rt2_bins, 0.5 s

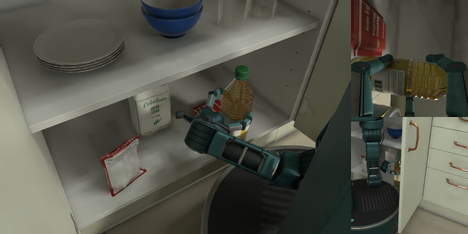R 309 253 135, 93 -33 -16, -4 -52 85, 92, tips 0 -48 153, 41 24 152, -58 34 152. Camera -367 229 739, 69 19 -69, 25 -97 -2

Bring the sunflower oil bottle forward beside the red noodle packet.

0 128 128 128 128 128 128 82 128 122 128 144 134 131 105 139 129
